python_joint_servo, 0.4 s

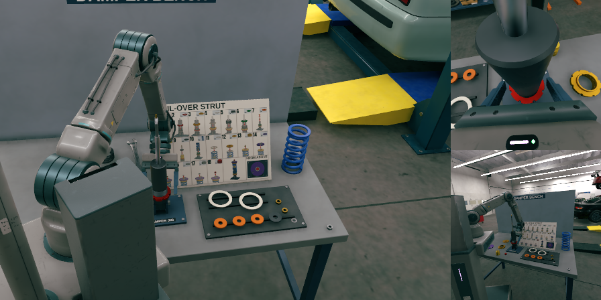R joints 53 61 1 100 -16 63 -7, 231 -312 95, -59 39 -71, 54 84 0, 87. Torso joints 590. Base. Camera -647 177 1053, 60 -51 -62, -61 -79 6
arm.servo_j([0.933, 1.064, 0.015, 1.746, -0.284, 1.103, -0.116])
arm.gripper.move(0.087)
torso.move(0.590)
base.move(0.000, 0.000, 0.000)

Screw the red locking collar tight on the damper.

arm.servo_j([0.736, 1.018, -0.031, 1.911, -0.603, 0.934, -0.208])
